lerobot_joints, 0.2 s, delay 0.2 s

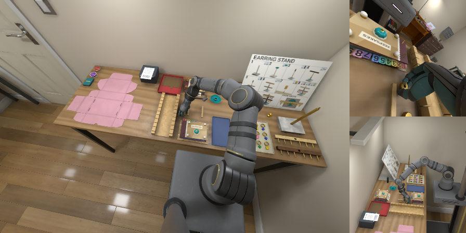R joints 11 66 42 77 -10 71 -122, 434 181 13, 0 0 -100, -82 57 0, 14, tips 13 24 104, 18 51 105, 4 50 105. Torso joints 553. Base. Head 9 60. Camera 6 170 709, 50 8 -86, 16 -99 0
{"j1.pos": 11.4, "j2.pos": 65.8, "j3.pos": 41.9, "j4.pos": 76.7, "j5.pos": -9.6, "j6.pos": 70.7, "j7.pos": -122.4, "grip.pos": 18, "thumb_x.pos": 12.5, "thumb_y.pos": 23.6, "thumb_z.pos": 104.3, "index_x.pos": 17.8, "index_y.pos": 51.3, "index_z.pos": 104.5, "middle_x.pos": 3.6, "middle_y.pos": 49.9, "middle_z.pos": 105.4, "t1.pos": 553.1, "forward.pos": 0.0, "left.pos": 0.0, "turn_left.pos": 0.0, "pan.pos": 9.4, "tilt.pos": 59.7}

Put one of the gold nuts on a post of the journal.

{"j1.pos": 11.2, "j2.pos": 61.7, "j3.pos": 43.9, "j4.pos": 76.4, "j5.pos": -9.8, "j6.pos": 77.1, "j7.pos": -123.9, "grip.pos": 0, "thumb_x.pos": 13.6, "thumb_y.pos": 35.5, "thumb_z.pos": 101.5, "index_x.pos": 17.4, "index_y.pos": 46.0, "index_z.pos": 102.8, "middle_x.pos": 4.1, "middle_y.pos": 45.0, "middle_z.pos": 102.9, "t1.pos": 553.2, "forward.pos": 0.0, "left.pos": 0.1, "turn_left.pos": 0.0, "pan.pos": 9.4, "tilt.pos": 59.7}
